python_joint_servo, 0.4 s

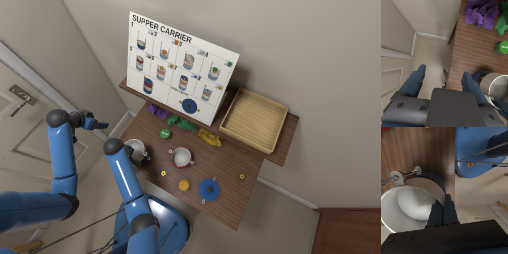R joints -55 19 79 0 -98 -43, 347 173 113, -1 0 -100, -99 -15 1, 6. L joints 33 -5 122 13 -96 -29, 430 385 205, 42 1 -91, 0 -100 0, 80. Torso joints 796. Base. Camera 293 -184 1037, 36 17 -92, 47 -88 2
right.servo_j([-0.966, 0.329, 1.381, 0.006, -1.714, -0.752])
right.gripper.move(0.006)
left.servo_j([0.584, -0.085, 2.131, 0.232, -1.669, -0.515])
left.gripper.move(0.080)
torso.move(0.796)
base.move(0.000, 0.000, 0.000)

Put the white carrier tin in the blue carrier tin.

right.servo_j([-0.967, 0.326, 1.357, 0.003, -1.684, -0.751])
right.gripper.move(0.000)
